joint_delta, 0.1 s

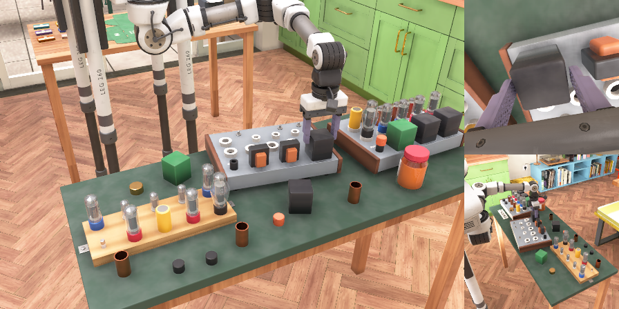R joints -73 102 97 92 79 83 -1, 728 254 114, 1 0 -100, -28 -96 0, 67. Torso joints 626. Base. Camera 1504 -473 729, -73 42 -54, 51 86 -1

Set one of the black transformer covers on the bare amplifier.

R502500501498499502500501 B500500500
